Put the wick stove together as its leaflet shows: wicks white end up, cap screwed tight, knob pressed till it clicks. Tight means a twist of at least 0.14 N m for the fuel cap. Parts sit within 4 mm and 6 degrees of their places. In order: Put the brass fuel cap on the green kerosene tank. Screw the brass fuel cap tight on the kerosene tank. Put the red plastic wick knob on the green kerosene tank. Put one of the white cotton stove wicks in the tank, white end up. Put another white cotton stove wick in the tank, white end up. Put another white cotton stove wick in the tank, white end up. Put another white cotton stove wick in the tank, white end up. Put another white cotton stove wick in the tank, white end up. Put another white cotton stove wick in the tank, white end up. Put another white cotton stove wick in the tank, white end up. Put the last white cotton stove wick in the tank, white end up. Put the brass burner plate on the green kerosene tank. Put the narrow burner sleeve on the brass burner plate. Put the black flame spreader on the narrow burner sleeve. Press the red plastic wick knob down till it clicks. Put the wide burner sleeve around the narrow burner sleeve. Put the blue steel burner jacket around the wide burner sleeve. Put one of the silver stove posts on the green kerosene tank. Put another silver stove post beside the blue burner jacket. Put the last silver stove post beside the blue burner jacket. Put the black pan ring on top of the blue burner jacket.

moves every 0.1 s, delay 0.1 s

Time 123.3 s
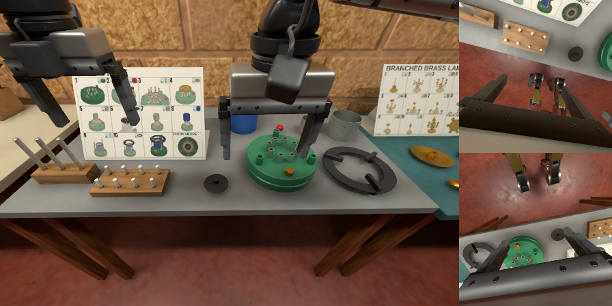C541 R513550303500600500400500496110e585506296 L444543315501600499600499504110e391500268 E498541

hold
B503500504
B509500514
B518500529
L499501501 B526501542
B534502553
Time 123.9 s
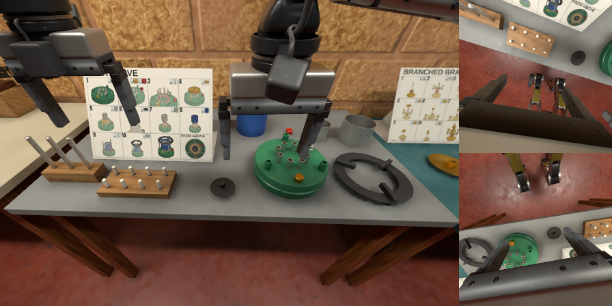C541 R513550303500600500400500496110e584506296 L444543315501600500600499504110e391500268 E498541

R499500501 L499500500 B539502562
L499500500 B543503569
R499500500 B545503571
B545503571
B542503569
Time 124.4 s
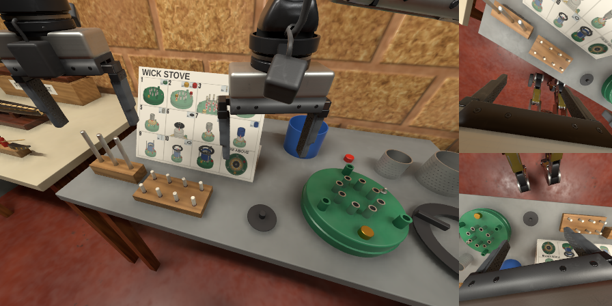C541 R513550303500600500400500496110e586506291 L444543315501600500600499504110e392500268 E498541

B539503563
B534502554
B527501544
R501500499 B519500531
B510500517
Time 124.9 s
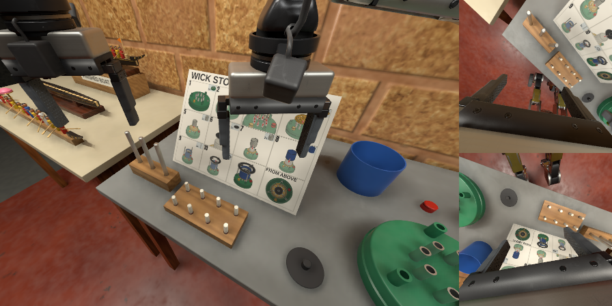C541 R513550303500600500400500496110e584506296 L444543315501600499600499504110e391500267 E498541

L502500500
R501500499
hold
hold
hold
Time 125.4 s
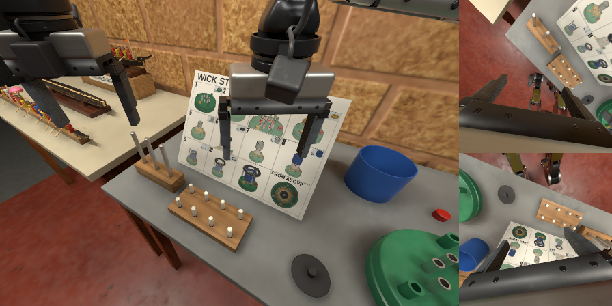C541 R513551303500600500400500496110e585506296 L444543315501600499600499504110e391500268 E498541

hold
E499500
E484500
E456501
E423501
E395501
E381501
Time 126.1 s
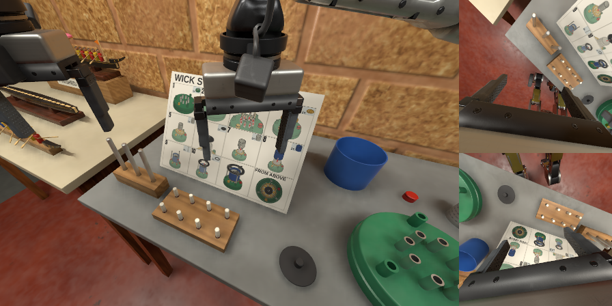C541 R498550305500600500403500475110e569506312 L427543302501600500597499525110e385500244 E486541

E384501
E405501
E438501
hold
hold
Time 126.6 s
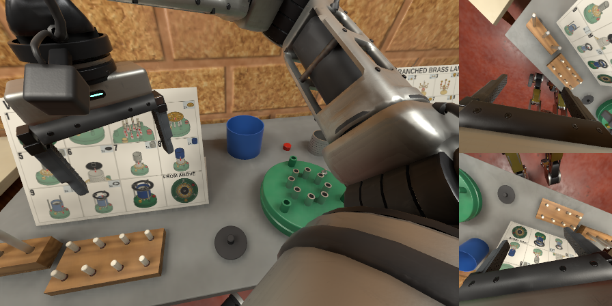C541 R460550293500600500429500430110e518506336 L401543256501600500571499570110e393500185 E456541

hold
hold
hold
hold
R500484501500502500460
R500468504500505500460
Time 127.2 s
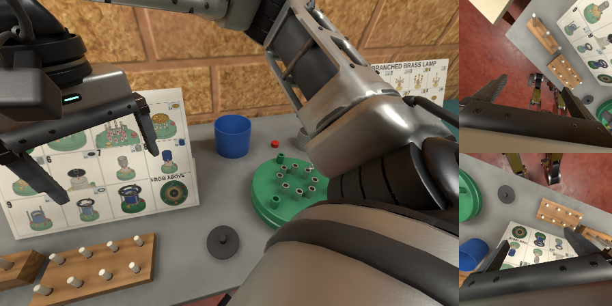C541 R459548293500600500430500429090e515505335 L400543253501600500570499572110e394500182 E454541

R500460512499510499463
R500459521498515499500e511479492
R499468530498517499500e516480493
R499479537499518499500e516486495
R499490540499518499500e514492498
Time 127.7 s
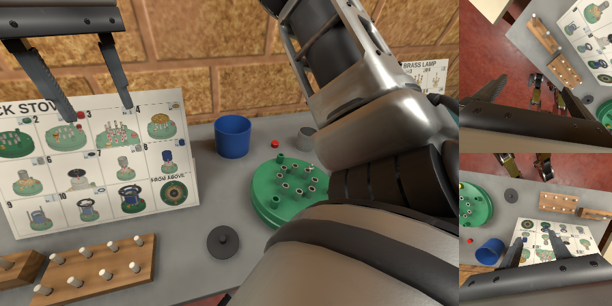C541 R458529306502600497413500451053e522496332 L400543253501600500570499572110e394500182 E454541

R499497539498518499500e511499502
R500500538498518499500e507504504
R500501538499518499500e505505504
R499502537499518500500e504505504
R499502535498518500500e503505503
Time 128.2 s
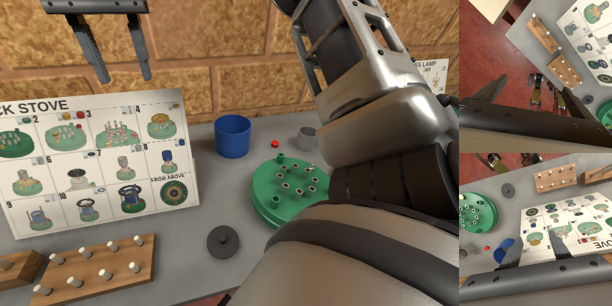C541 R458529327501600492401500484053e526497334 L400543253501600500570499572110e394500182 E454541

R500502534498518500500
R500502534499518500500
R500503533499518500500
R499504533498518500500
R498506532498518501500
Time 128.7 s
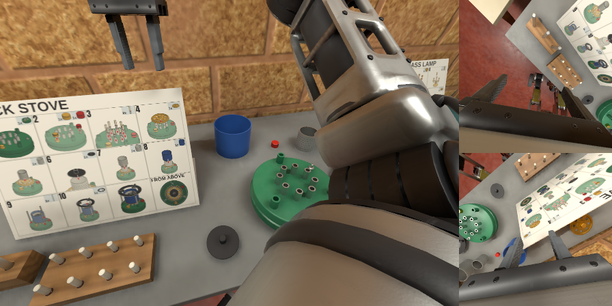C541 R458530344498599489401500515053e525499335 L400543253501600500570499572110e394500182 E454541

R497508531499517501500
R497510531499517500500
R496512531499518501500
R494514530499518501500
R493516529499518501500
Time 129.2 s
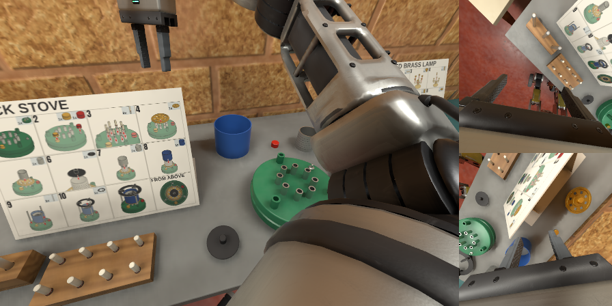C541 R456535361493599487412500548053e521503336 L400543253501600500570499572110e394500182 E454541

R492519528499518501500
R492520527499518502500
R491522526499518502500
R491525525499518502500
R491529523499518502500
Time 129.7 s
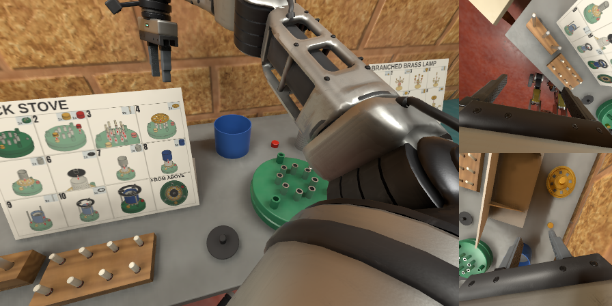C541 R451547376486598488434500575053e512510336 L400543253501600500570499572110e394500182 E454541

R492532521499518502500
R493535518499517502500
R494539516500517502500
R495543514500518502500
R496547512500518502500
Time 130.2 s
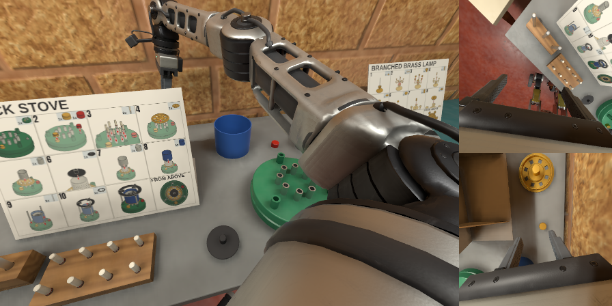C541 R447569387478597492466500594053e508522338 L400543253501600500570499572110e394500182 E454541

R496550509500514502500
R497550506500510501500
R499540503500506501500
R500528502
R500515501500500500500
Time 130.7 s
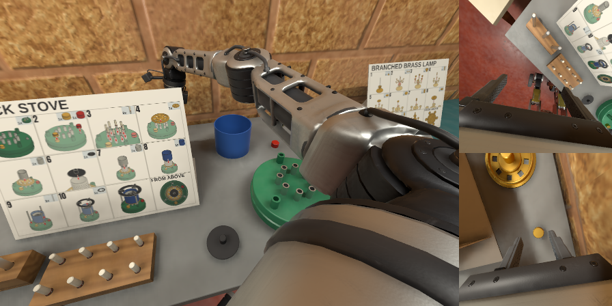C541 R446591390475597496483500599053e510532340 L400543253501600500570499572110e394500182 E454541

R499506500
hold
hold
R500500500
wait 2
R499510501
R499519502
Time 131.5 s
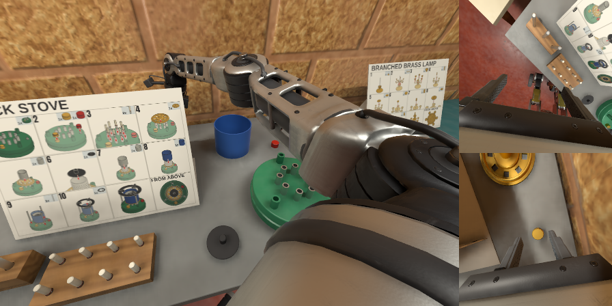C541 R446594390476597496483500598053e509534340 L400543253501600500570499572110e394500182 E454541

R499520501
R500516500
R500515500
R500515500
R499510500
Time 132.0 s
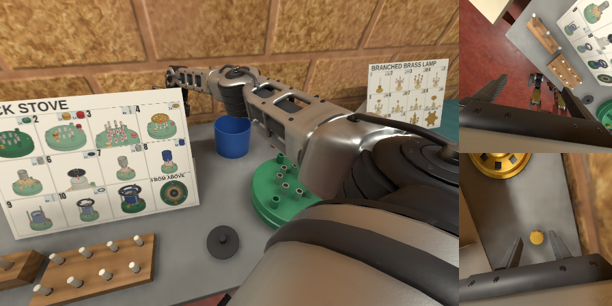C541 R446603391475597496483500598053e506540339 L400543253501600500570499572110e394500182 E454541

R500505500
hold
hold
R500500501
R500500501500500500469
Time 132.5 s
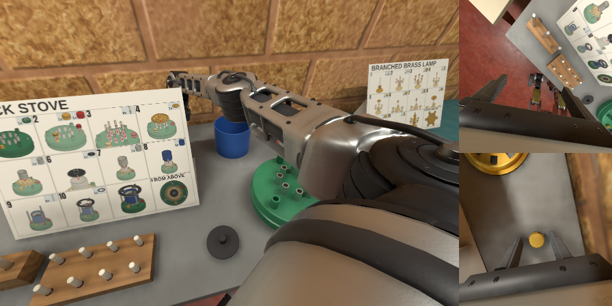C541 R446606391476597496483500598053e504542338 L400543253501600500570499572110e394500182 E454541

hold
hold
hold
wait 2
R505487498500500500490
R511473495500501500500
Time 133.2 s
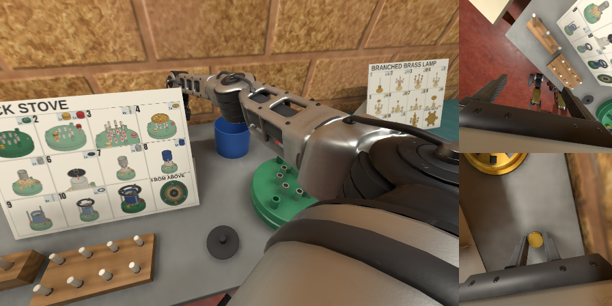C541 R446606390476597495482500598029e507540339 L400543253501600500570499572110e394500182 E454541

R521468491500503500500
R527470487499505500500e550471512
R532470484499506500500
R536469482499507500500
R538470481499507500500
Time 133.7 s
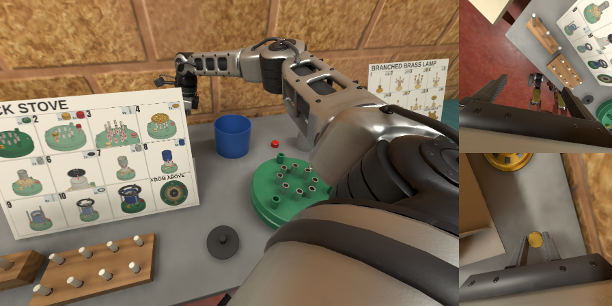C541 R457591385475597498489499599029e529528345 L400543253501600500570499572110e394500182 E454541

R539471481499507500500
R540473481499508499500
R541475481499508499500
R543478483499507500500
R544480485499506500500
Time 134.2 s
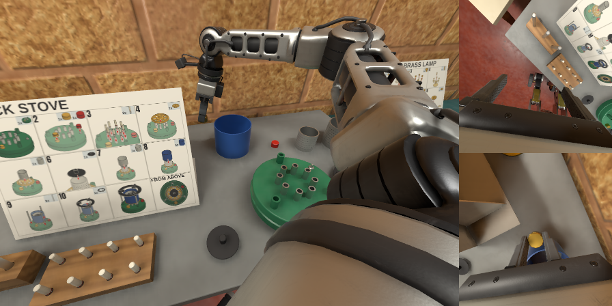C541 R479575375475597501504500600029e557522341 L400543253501600500570499572110e394500182 E454541

R539484488
R530490491500501499500
R518495495
R507498499
hold
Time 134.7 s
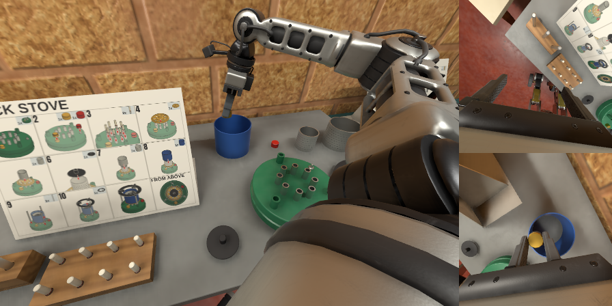C541 R497568369475597503509500600029e574527335 L400543253501600500570499572110e394500182 E454541

R500500500
hold
B500500497
B500500490
B500500480
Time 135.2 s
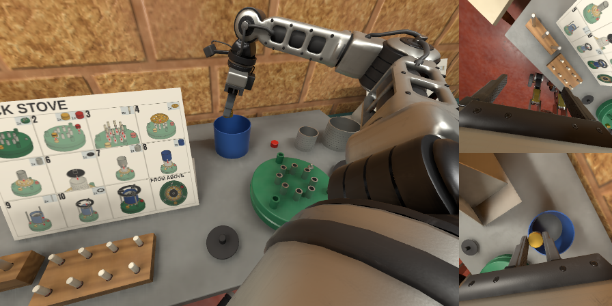C541 R497568369475597503509500600029e574527335 L400543253501600500570499572110e394500182 E454541

R501500500 B500500471
B500500463
R501500500500501500500 L500500501 B500500455
B500500447
R501500501 B500500441
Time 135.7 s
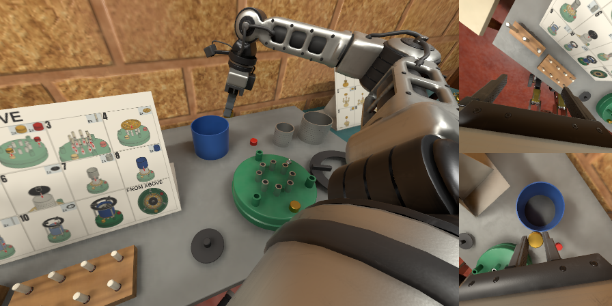C541 R498568369475597503510500599029e574527335 L400543254501600500570499572110e394500183 E454541

B500500435
L501500500 B500500430
B500500426
B500500424
B500500422
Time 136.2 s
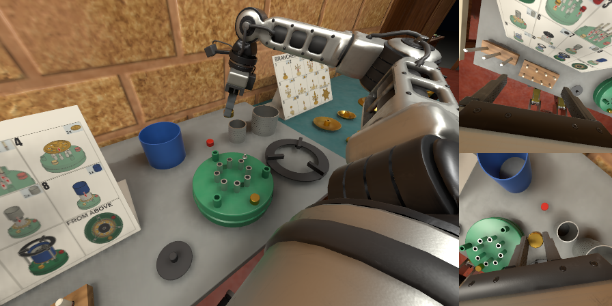C541 R498568369475597503510500599029e571527336 L400543254501600500570499572110e395500179 E454541

B500500421
B500500421
B500500422
B500500425
B500500428
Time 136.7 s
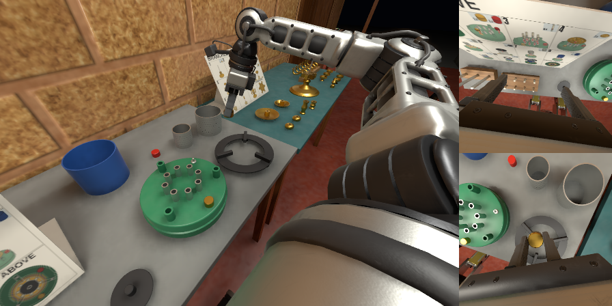C541 R498568369475597503510500599029e571527336 L400543254501600500570499572110e395500179 E454541

B500500433
B500500438
B500500445
B500500452
B500500459
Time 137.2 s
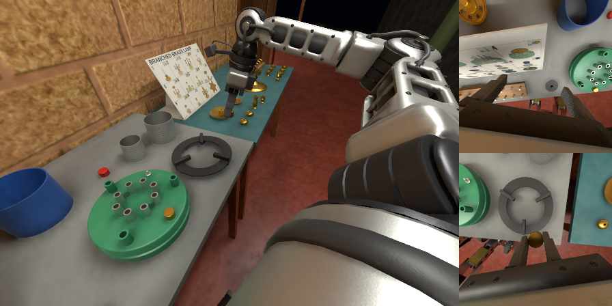C541 R498568369475597503510500599029e572527336 L400543254501600500570499572110e395500181 E454541

B500500467
R499500500 B500500476
L499500499 B500500486
R498500499 B499500495
B494500503
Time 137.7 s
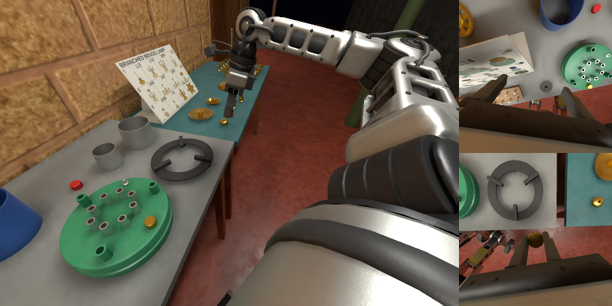C541 R498568369475597503510500599029e574527335 L400543253501600500570499572110e394500182 E454541

R500499500 B484500509
B472499515
B462499520
R500499499 L501499498 B453499525
B446499530
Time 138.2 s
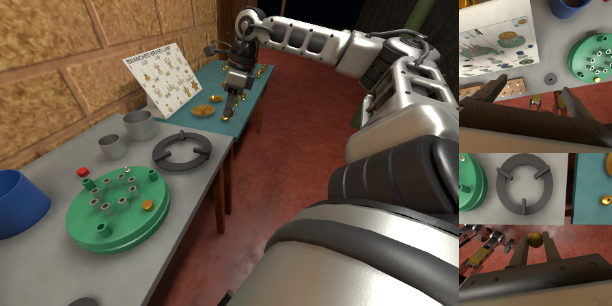C541 R497568369476597503510500599029e573527336 L400543253501600500570499572110e392500185 E454541

R500499499500499500500 B440498533
B437498535
B435498535
B436498535
B439498534
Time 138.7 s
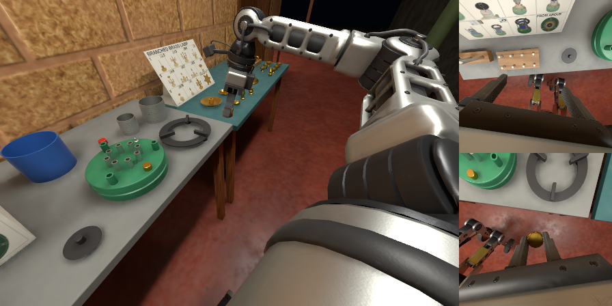C541 R497567369476597502509500600029e574527335 L400543253501600500570499572110e394500182 E454541

B444498531
B451498527
B459499523
R500501501 B468500518
L499501501 B479500512
